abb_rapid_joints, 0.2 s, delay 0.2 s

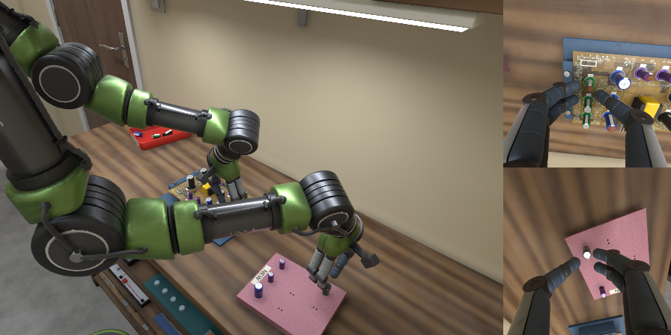R joints 33 3 89 17 -58 152, 476 -446 850, -5 1 -100, -99 16 5, 18, tips 0 -18 145, 12 17 146, -12 17 147. L joints -45 37 38 -27 -101 -46, 495 -127 851, 0 -5 -100, 3 100 -5, 22, tips 0 20 145, 12 -19 146, -12 -19 146. Torso joints 737. Base. Camera 38 -633 1415, 61 56 -56, 68 -73 1
T_ROB_R: MoveAbsJ [32.7,2.7,88.8,16.7,-58.0,151.8], vmax, fine, tool0;
T_ROB_R: g_MoveTo 18.3;
T_ROB_R: Set_thumb [0.0,-18.5,145.4];
T_ROB_R: Set_index [11.5,16.9,146.5];
T_ROB_R: Set_middle [-11.5,16.9,146.9];
T_ROB_L: MoveAbsJ [-44.7,37.1,37.9,-26.9,-101.0,-45.8], vmax, fine, tool0;
T_ROB_L: g_MoveTo 22.2;
T_ROB_L: Set_thumb [0.0,20.3,145.0];
T_ROB_L: Set_index [11.5,-18.9,146.5];
T_ROB_L: Set_middle [-11.5,-19.0,146.3];
Set_torso [737.4];
Set_base [0.0,0.0,0.0];

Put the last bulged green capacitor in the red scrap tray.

T_ROB_R: MoveAbsJ [32.7,2.9,86.9,16.4,-55.9,151.7], vmax, fine, tool0;
T_ROB_R: g_MoveTo 17.8;
T_ROB_R: Set_index [11.5,16.4,146.8];
T_ROB_R: Set_middle [-11.5,16.7,147.0];
T_ROB_L: MoveAbsJ [-44.7,38.7,33.1,-26.6,-97.9,-44.3], vmax, fine, tool0;
T_ROB_L: g_MoveTo 22.3;
T_ROB_L: Set_thumb [0.0,20.4,144.9];
T_ROB_L: Set_index [11.5,-19.0,146.4];
T_ROB_L: Set_middle [-11.5,-19.1,146.2];
Set_base [0.2,-0.1,0.0];
